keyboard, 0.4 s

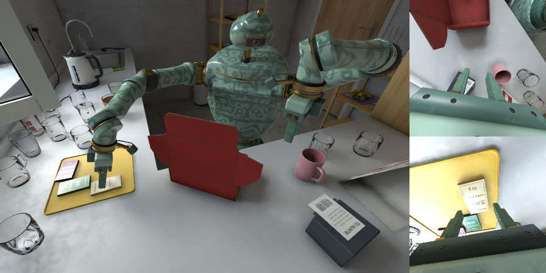R -355 511 442, -31 94 -12, 37 0 -93, 68. L 239 323 429, 1 100 0, 64 -1 77, 38. Base. Camera 1369, 0 61 79, 100 1 0

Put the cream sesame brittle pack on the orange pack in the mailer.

R> f21 w2
